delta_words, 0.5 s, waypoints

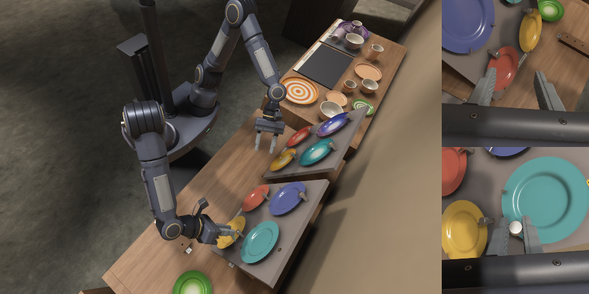R 80 786 126, 85 53 2, 43 -66 -62, 17. L 222 737 430, -11 70 -70, -99 -1 16, 50. Base. Camera 1147, 6 86 51, 100 -6 0

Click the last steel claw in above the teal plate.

R right 87 up 97 near 2 tipnear 24 ccw 21 tipright 9 close 17 L right 0 B500500500
